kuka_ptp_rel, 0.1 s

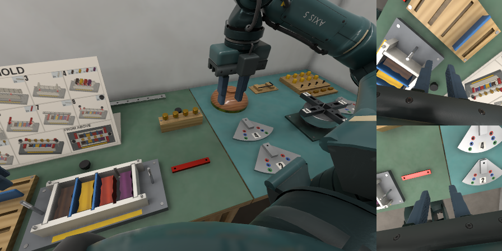R joints 100 74 -71 124 -71 112 -110, 328 -309 239, 0 -1 -100, -27 -96 1, 36. L joints 114 43 -117 100 -74 77 -25, 472 210 128, 0 -1 -100, 97 25 -1, 26. Torso joints 393. Base. Camera 99 -44 465, 61 -39 -69, -53 -85 0

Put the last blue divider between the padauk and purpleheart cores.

L: PTP_REL {A1 -1.45, A2 0.80, A3 0.16, A4 -3.26, A5 -0.53, A6 0.27, A7 -11.03}
